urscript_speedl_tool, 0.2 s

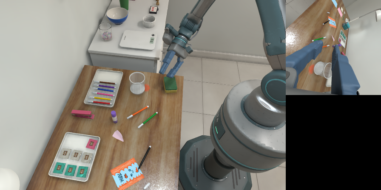R 89 656 609, -49 52 -70, -77 -64 6, 32. Camera 867, 0 81 59, 100 0 0

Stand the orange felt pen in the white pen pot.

speedl(in_tool([-0.069, -0.014, 0.182, -0.74, 0.13, 1.15]), a=5)
rq_move(165)
